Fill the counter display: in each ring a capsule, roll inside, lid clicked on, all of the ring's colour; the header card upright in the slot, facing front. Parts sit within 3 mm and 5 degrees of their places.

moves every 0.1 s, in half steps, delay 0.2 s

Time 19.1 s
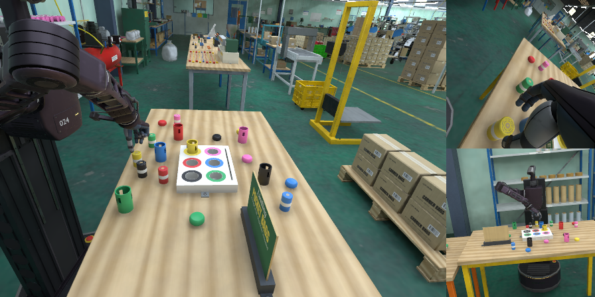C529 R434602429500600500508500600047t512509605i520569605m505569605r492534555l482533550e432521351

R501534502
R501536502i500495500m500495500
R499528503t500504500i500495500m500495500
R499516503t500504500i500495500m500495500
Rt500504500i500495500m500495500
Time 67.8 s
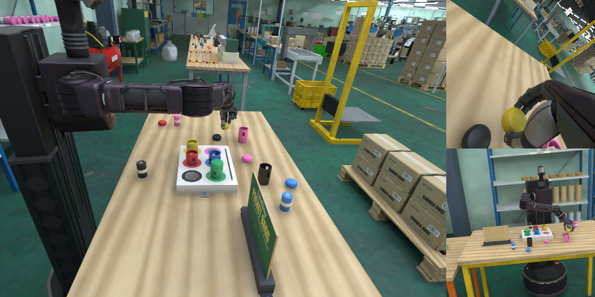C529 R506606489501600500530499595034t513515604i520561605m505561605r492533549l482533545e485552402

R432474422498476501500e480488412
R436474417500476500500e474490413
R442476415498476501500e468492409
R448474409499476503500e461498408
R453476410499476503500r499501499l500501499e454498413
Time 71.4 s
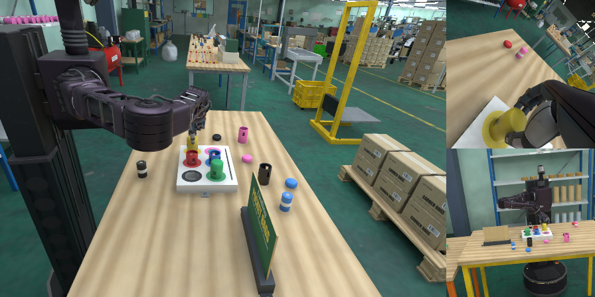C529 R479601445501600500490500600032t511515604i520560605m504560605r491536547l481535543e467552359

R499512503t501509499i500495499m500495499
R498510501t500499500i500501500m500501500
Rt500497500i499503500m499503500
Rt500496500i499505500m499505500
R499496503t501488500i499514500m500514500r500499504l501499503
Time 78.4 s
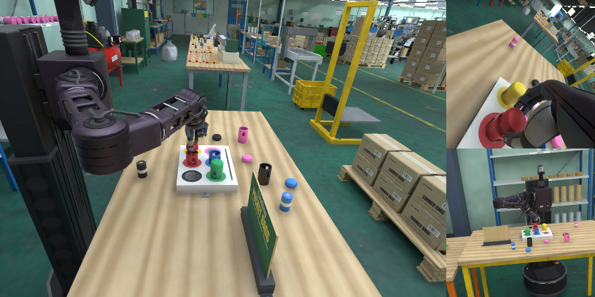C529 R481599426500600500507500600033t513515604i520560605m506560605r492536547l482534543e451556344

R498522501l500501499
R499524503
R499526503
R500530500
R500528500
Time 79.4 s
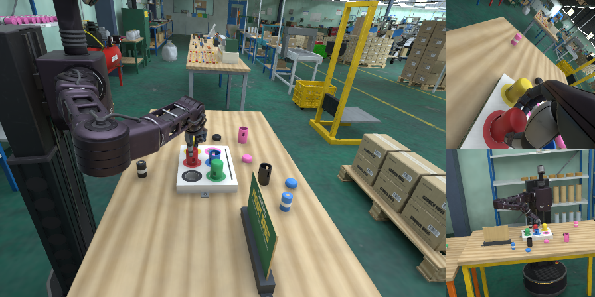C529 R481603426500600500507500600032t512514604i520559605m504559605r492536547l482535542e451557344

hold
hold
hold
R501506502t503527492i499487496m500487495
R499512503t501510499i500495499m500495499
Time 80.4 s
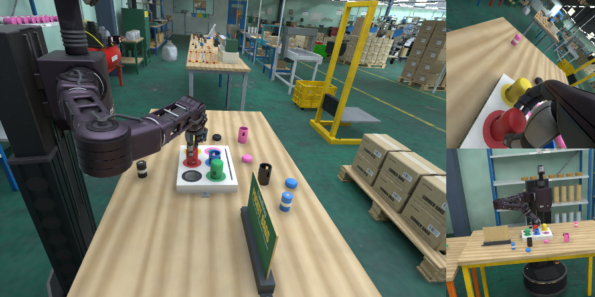C529 R481603426500600500507500600038t512512604i520562605m505561605r492536547l482535542e451557345

R514442493500506500500t500499501m501504500r500499504l500499504
R545454474498516501500l500499502
R576480455498528501500t501502500
R593496445500534500500r500500502l500500501
R596500441499534498500l500500501
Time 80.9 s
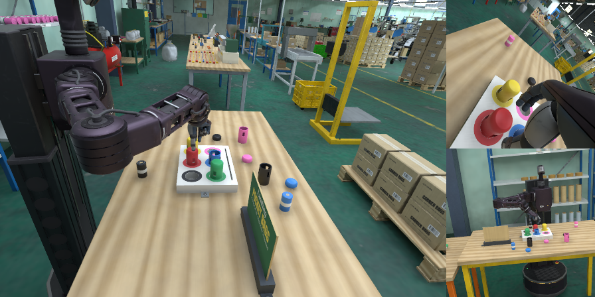C529 R488594422500600500515500599049t512508605i520569605m505569605r492535552l482533546e450555344

R597504443499534498500
R597508443499534498500r500500502l500500501
R597510443499534498500r500499502l501500503e519498511
R597512443499534498500e526498517
R595514444499534498500e530500521
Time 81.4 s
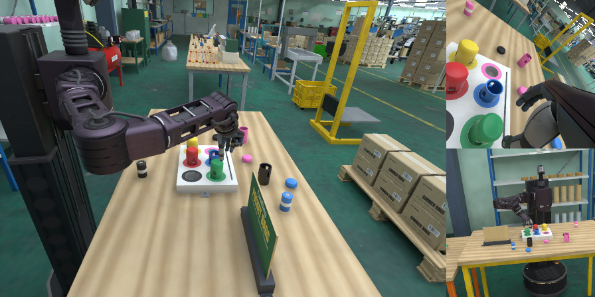C529 R513595406499600500545500589047t513509604i520569605m506569605r492535554l482533548e453555346

R595514444499534498500
R595512444499536498500
R595514444497536499500
R593518445497534499500
R583520452499530498500
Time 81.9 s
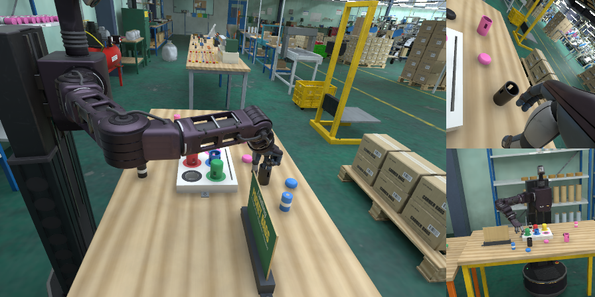C529 R539599391499600501570500571047t513509604i520569605m506569605r492534555l482533550e463556354

R551514472499518498500
R518506491
hold
hold
hold
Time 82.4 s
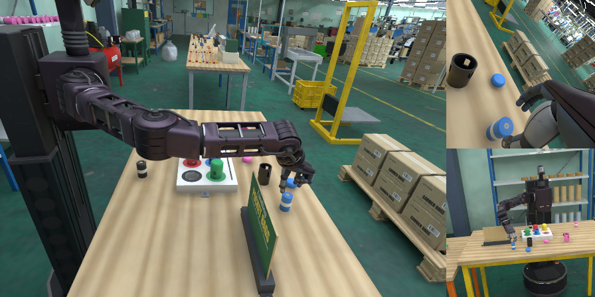C529 R553602383499600501581500558047t513509604i520569605m506569605r492534555l482533550e469558362

hold
R497498504
R497496504
hold
hold
hold
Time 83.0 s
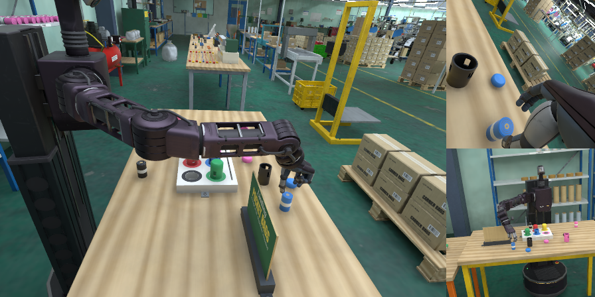C529 R553602383500600500581500558047t513509604i520569605m506569605r492534555l482533550e469558362

R496516502t500505500i500495500m500495500
R496534500
R496538500t500505500i500495500m500495500
R497528499t500504500i500495500m500495500
R496514502t500504500i500495500m500495500
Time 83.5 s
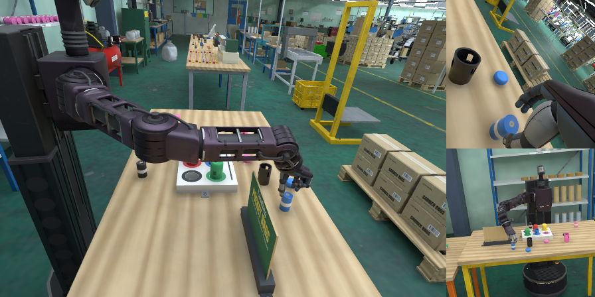C529 R553607383500600500581500558039t513514604i520565605m506564605r492534555l482533550e469560362

Ri500495500m500495500
Rt500503500i500495500m500495500
R498500501t500503500i500495500m500495500
Rt500504500i500495500m500495500
R497494504t499499500i500495500m499500500
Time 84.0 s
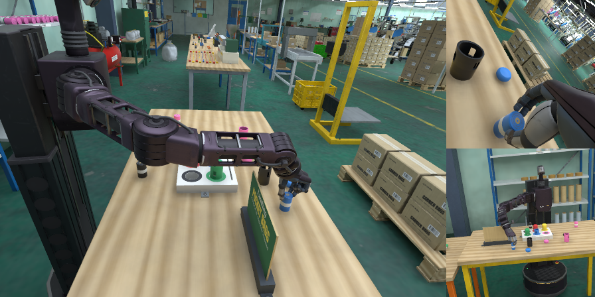C529 R553610383500600500581500558027t513518604i520557605m506557605r492534555l482533550e469561362

R487474510t500501500i500499500m500499500
R473452522t500507499i500498499m500496499l500500499e483470473
R447448543499498498500t501514497i499496498m500494497r500500497l500500498
R427458561t501516496i499494498m500493497
R416466571500496500500i499493498l500500498
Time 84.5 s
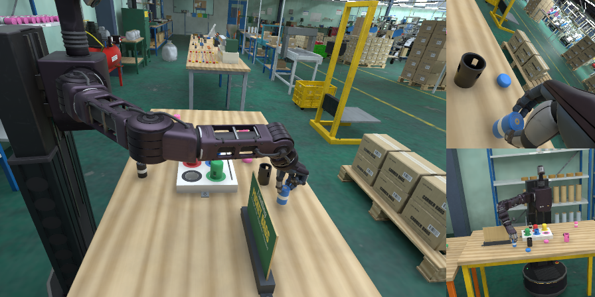C529 R547602387500600500581500559025t513518604i520555605m505556605r492534555l482533549e465557357

R413468574501496502500r500500498l501500498
R414470576501496502500r500500498
R416470575501496502500r500500498l500500498
R415468573501494502500
R415468573r500500498l500500498
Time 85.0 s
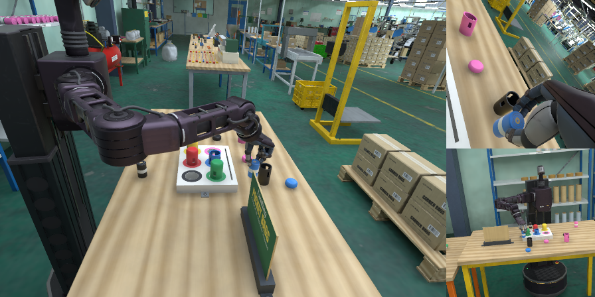C529 R526594406500600500579500561024t513519604i520555605m506556605r492534551l483533547e457554349

R416468575500496500500
R418474574500496500500
R427490566501496502500t502514497r499501498l500501498e511490510
R439508553501496502500e512494512
R464510531e505494506
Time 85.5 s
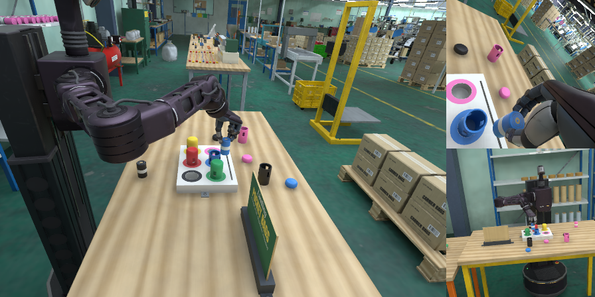C529 R505588424501600500577500564024t513519604i520555605m506556605r492534549l482534544e457551349

Re500498500
hold
Rr500501499l500501500
R499502503
R499508503496500497500
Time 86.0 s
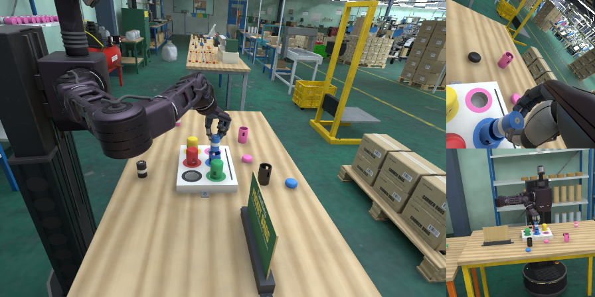C529 R500589428500600500576500565024t514519604i520555605m506556605r491535547l482535543e458551350

R497516504494500496500
R497524504
R499530503497500499500
R501546502
R498556501
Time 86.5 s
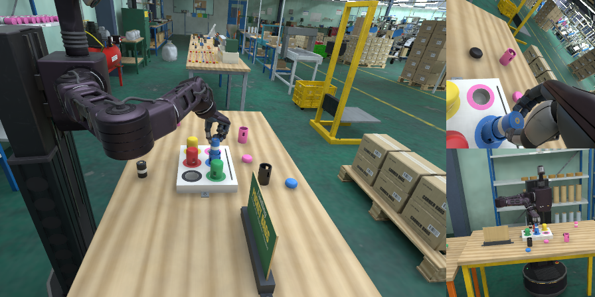C529 R500594428502600497576500565024t514519604i520555605m506556605r491535547l482535543e459552351

R498540501
R498516501
hold
hold
Rt500507499i499497499m500496499
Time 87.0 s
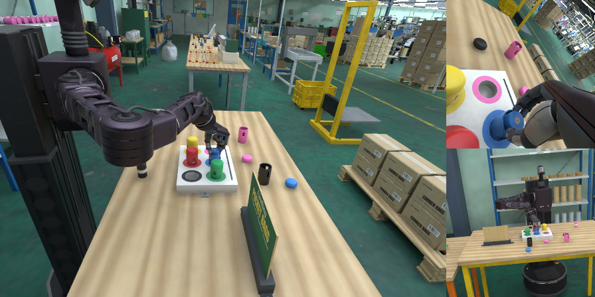C529 R500602428502600497576500565024t514519604i520555605m506556605r491535547l482535543e459555351

R498502501t500499500i500499500m500499500
Rt500498500i500502500m500502500
R503498501t500496500i500505500m500504500
R518476496504502503500t500491500i500513500m500513500r500500501l500500501
R541454489506506504500t500486500i500520500m500517500r500499505l500498504
R569462483504512503500t500490500i500514500m500513500r500499504l500499503
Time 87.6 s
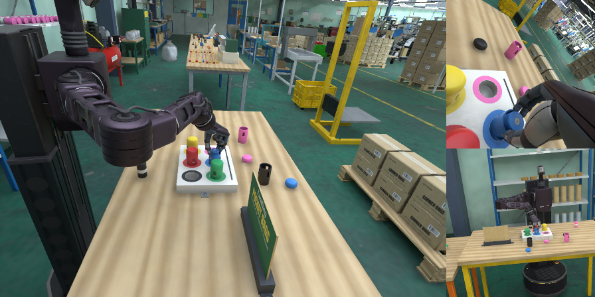C529 R501602428502600497576501565030t513516604i520558605m506558605r491535547l482535543e459555351

R589488478501514502500t499495500i500506500l501498504
R601504474500516500500r500498503l501499503
R601508474499516498500
R601510474499516498500r500499503e529500533
R601510474499516498500l500500501e534500539
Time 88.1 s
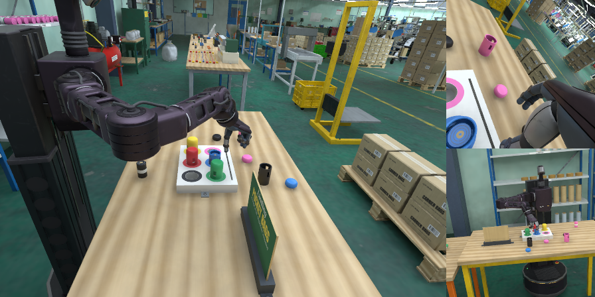C529 R522597422499600500583501556057t513504605i520574605m506573605r492533552l482533548e464554356

R601508474499516498500l500500501e534502544
R601510474499516498500r500501501e537506551
R596518474499516498500e538510557
R591528477498516496500r500501501
R578550478498514496500
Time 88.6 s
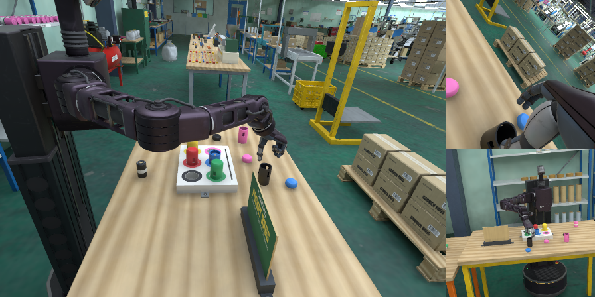C529 R548599415499600500590501543057t512505605i520573605m506573605r492533555l482533550e474555368

R559562485499510498500
R533548491499506498500
hold
hold
hold
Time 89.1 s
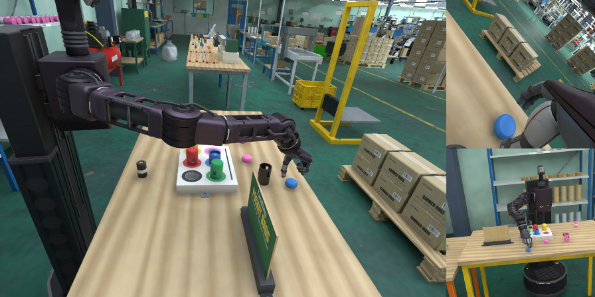C529 R564611411499600500594500535057t512505605i520573605m506573605r492534555l482533550e480561381

hold
R499518503t500505500i500495500m500495500
R498534501
R498536501i500495500m500495500
R498526501t500504500i500495500m500495500
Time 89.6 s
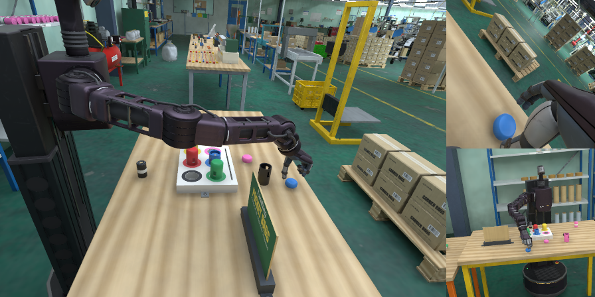C529 R564613410500600500594500535052t512507605i520571605m506571605r492534555l482533550e480563381

R496514502t500504500i500495500m500495500
Rt500504500i500495500m500495500
Rt500504500i500495500m500495500
Rt500504500i500495500m500495500
Rt500499500i500495500m500495500
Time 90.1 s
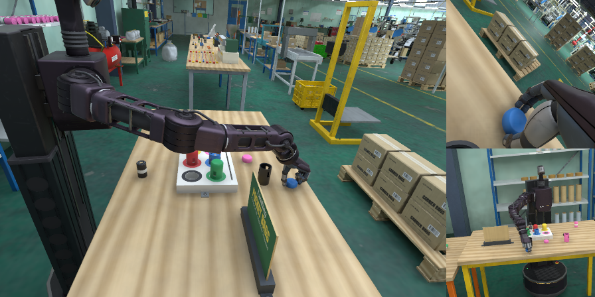C529 R564619410500600500594500535039t513512605i520564605m506564605r492534555l482533550e480565382

Rt500503500i500499500m500499500
Rt501510498i499497499m500497498r500500498l500500499
R496492502t501517497i499496499m499496498l501500498
R491470504500498500500t501517497i499494499m499494498r500500497
R481446507500496500500i499491498m500492498l501500498
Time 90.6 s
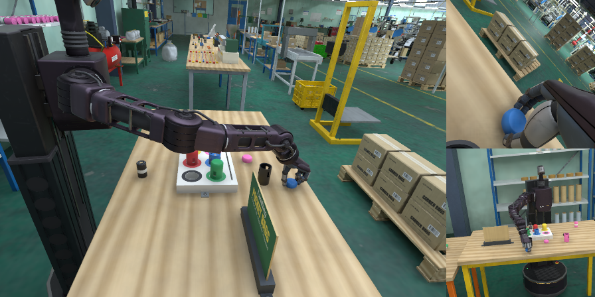C529 R564618410500600500594500535035t513514604i520561605m506561605r492534555l482533549e480565382

R463426511500494500500m500491498r500500498l501500498e486456456
R449416513500492500500r500500498
R441430515500490500500r500500498l500500498
R436452519498488501500
R423472523499484503500m500492498r500500498l500500498
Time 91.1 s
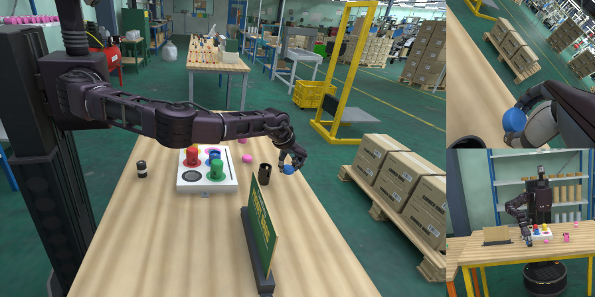C529 R556602413501600500592499540034t513515604i520561605m505561605r492534551l483533546e475555371

R405484528501480502500
R396490527500480500500
R394492528500480500500r500501498l500501499
R395492530501480502500
R396492532501480502500
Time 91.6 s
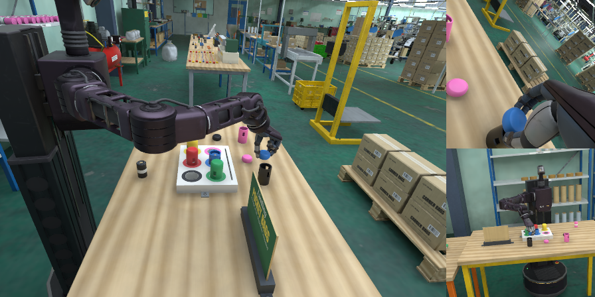C529 R534597419501600499585500553034t513515604i520561605m505561605r492534549l482533544e466554358

R396492532501478502500e468490471
R397494529501478502500
R408506526499482503500
R428516521499486503500t500516497r499501499l500501499
R458514513
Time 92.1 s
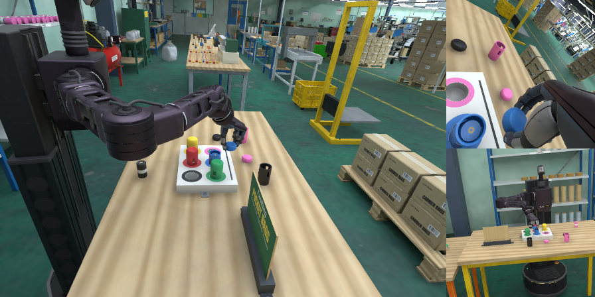C529 R508595426501600500574499568034t513515604i520561605m505561605r492534548l482534544e459553350

R484504508501496502500
R497500504
hold
hold
hold
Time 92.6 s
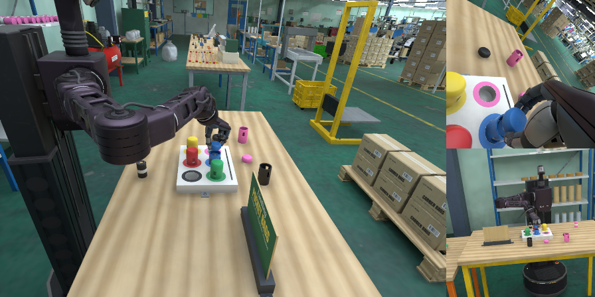C529 R500597428500600500570500571034t512515604i520561605m505561605r491535547l482535543e458553350

R498510501t501524494i499488498m500488496r500501500l500500501
R498522501t502533489i498483496m500483494
R498524501t503534488i498483495m499483493
R498520501t504535488i498482495m499482493
R498522501l500500499
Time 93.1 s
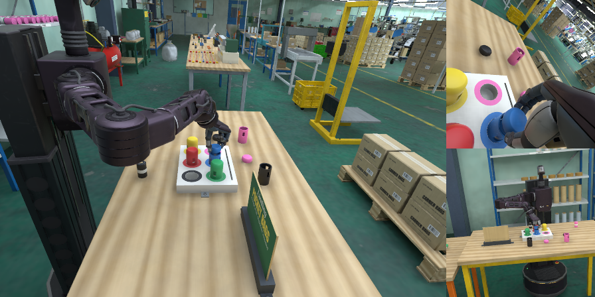C529 R500601428500600500570500571033t511515604i520560605m506561605r491536547l481535543e458555349

R498524501
R498524501
R498528501
R498528501
R498524501
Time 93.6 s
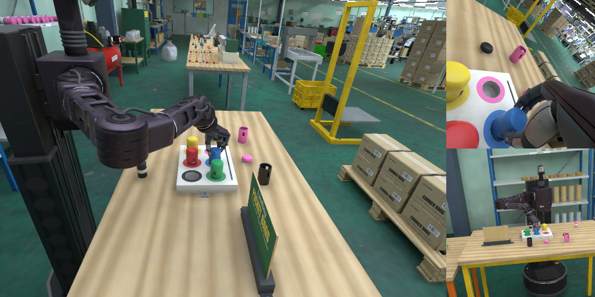C529 R500603428501600501570499571032t511515604i520560605m505560605r491536547l481535542e458556349

R498506501
R498488501
R498486501
hold
hold
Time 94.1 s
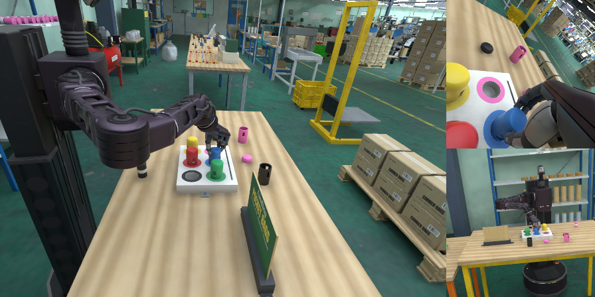C529 R500602428500600500570500571033t511515605i520560605m505560605r491536547l481535542e458555349

hold
hold
R501506502t503527492i498487496m500487495
R499512503t501510499i499495499m500495499
R498510501t500499500i500501500m500501500
Rt500497500i500503500m500503500
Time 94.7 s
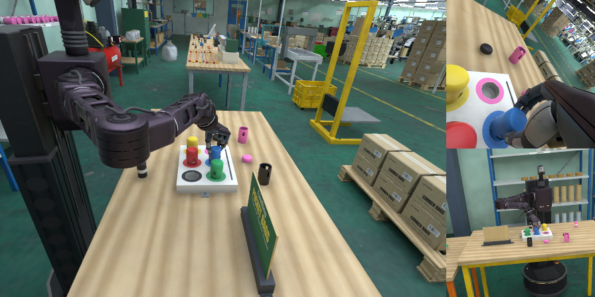C529 R500602428500600500570500571033t512515605i520560605m505560605r491536547l481535542e458556350

Rt500496500i500505500m500505500
R498498501t501488499i500514499m500514499r500498502l501499503
R500470504t501491500i500512500m500512500r500498503
R503444512t501495500i500507500m500507500r500499505l501498505
R519452544r500499503l500499503
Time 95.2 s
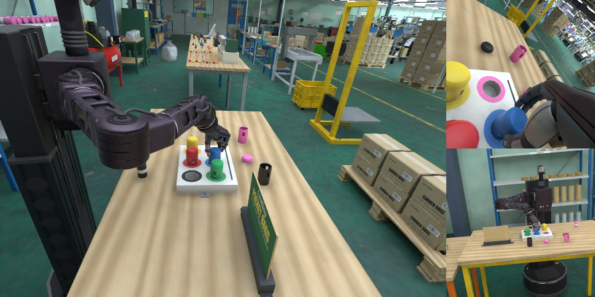C529 R500602428500600500570500571051t512506604i520570605m505570605r491535548l482534544e458555349

R537478578t500501500r500500502
R547498595t500501500r500500502l500500501e571490579
R549504599t500501500l501500501e566488588
R546506598r500500502l501500501
R545506596r500500502l501500501
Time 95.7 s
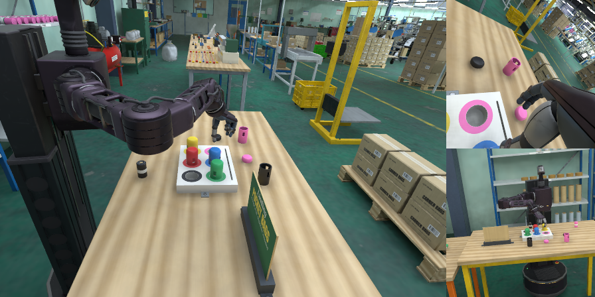C529 R508595444499600500570501571057t512504605i520574605m505574605r491534553l482533548e472552366

R545506596l500500502
R546508598
R545508596
R545508594
R540512585
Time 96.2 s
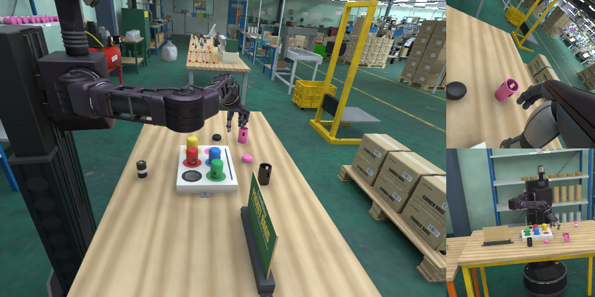C529 R521597469499600499570501571057t512505605i520574605m505574605r491534555l482533550e483553391

R533514569
R519510540
R507504514
hold
hold
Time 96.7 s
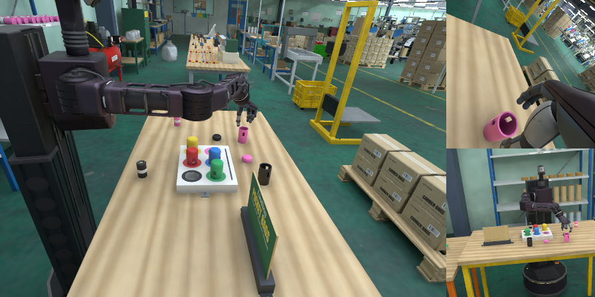C529 R529600486499600500570501571057t512505605i520574605m505574605r491534555l482533550e485555407

hold
hold
R499518503t500505500i500495500m500495500e500502500
R499536503
R499536503i500495500m500495500
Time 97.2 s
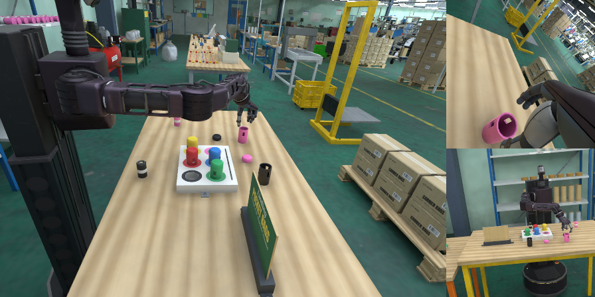C529 R529601485500600500570500571055t512505605i520573605m505573605r491534555l482533550e485555408

R498528501t500504500i500495500m500495500
R496514502t500504500i500495500m500495500
Rt500504500i500495500m500495500
Rt500504500i500495500m500495500
Rt500504500i500495500m500495500
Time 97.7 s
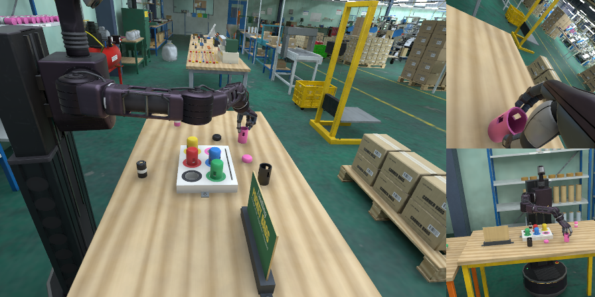C529 R529607486500600500570500571040t513512605i520565605m505565605r491534555l482533550e485558408

Rt500501500i500495500m500495500
R497494499t500503500i500499500m500499500
R488472488t501510498i499497499m500497498r500500499l501500499
R474452473t501517497i499494499m500495498r500500497l501500498
R455452448t501518496i499492498m500493497
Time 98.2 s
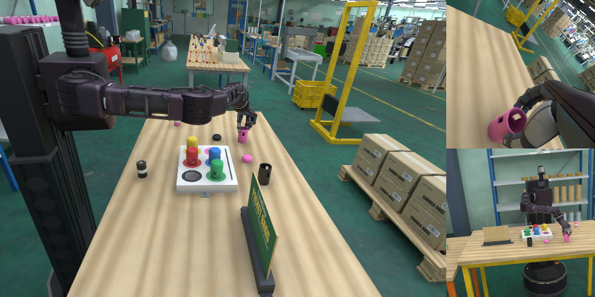C529 R529605485500600500570500571036t513513605i520561606m505562605r491534555l482533550e485557406

R438464425i499490498m500491498l501500498
R429472416m500490498r500500498l501500498
R426476413r500500498e472484398
R427482415t501517497r500500498l500500498e465484404
R427488415e459488409
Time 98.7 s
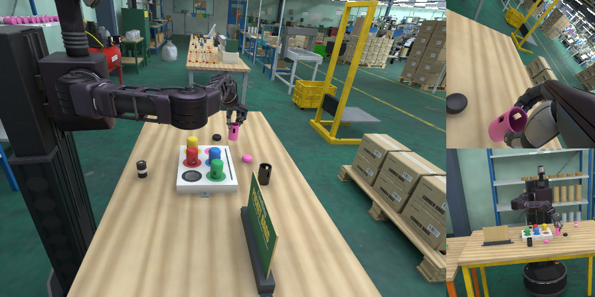C529 R514596466501600500570499571034t512515604i520561605m506561605r492534551l483533547e481552384

R431500420r500500498l500500498
R440510429
R462510458
R484506485t502518496m499492497r500501498l500501499
hold
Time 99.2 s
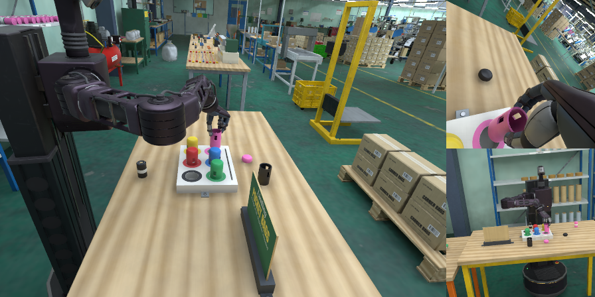C529 R499596447501600500570499571034t512514604i520560605m506561605r492534549l482533545e471552364

hold
hold
hold
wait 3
R498512501
R496522502
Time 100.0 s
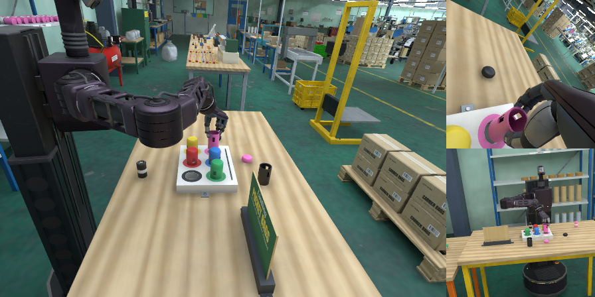C529 R498596447500600500570500571034t513515604i520560605m505561605r492535548l482534544e471552364

R496526502
R499524503
R499528503
R498534501
R498522501
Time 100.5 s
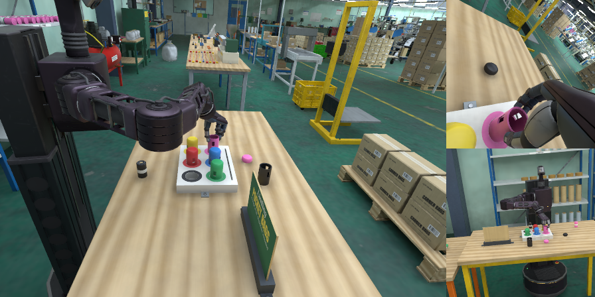C529 R498602447500600500570500571034t513515604i520560605m505561605r492535548l482534544e471556364

R498508501
hold
hold
R498500501t500509499i499496499m500496499
R498502501t499500500i500499500m500499500
Rt500498500i500502500m500502500
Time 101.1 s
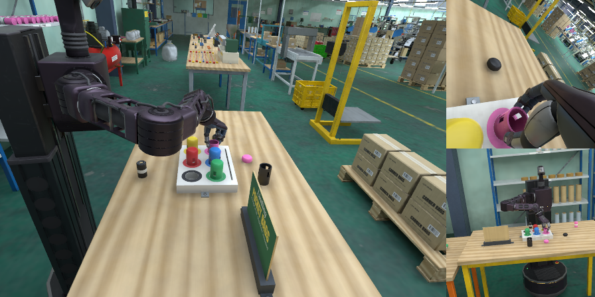C529 R498606447500600500570500571034t513515604i520561605m505561605r492535548l482534544e471557364

R497496504t500496500i500504500m500504500
R494472507t501494500i500509500m500508500r500500501l500500501
R489450519500498500500t500495500i500507500r500498503l500499503
R468458549500492500500t500499500i500504500r500499505
R449480579500486500500m501501500e536482562
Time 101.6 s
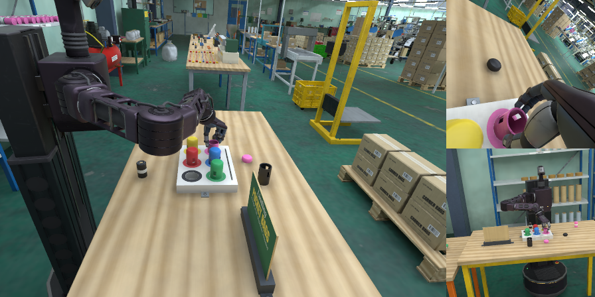C529 R498602448500600500570500571046t513509605i520567605m505567605r492535548l482534544e472555365

R440496597499482498500r500500503l500500503
R439502600500482500500
R438504598500482500500r500500502l500500503
R437504596500484500500
R436502599500484500500
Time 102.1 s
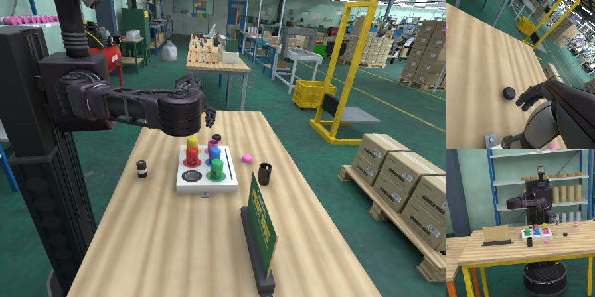C529 R485599469500600500560500580048t513509604i520569605m506569605r492533553l482533549e482553386

R440502597500484500500r500500501e515498601
R437502596502482499500e506498606
R439502595502482499500e498498603
R439504595502482499500
R439506595500484500500
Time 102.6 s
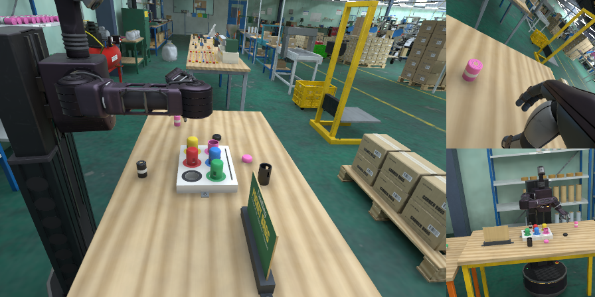C529 R469599495500600500547500588048t513509605i520569605m506569605r492533555l482533550e485553415

R440508593500484500500
R445514584501486502500
R467512551503490501500
R487504519502496499500
hold
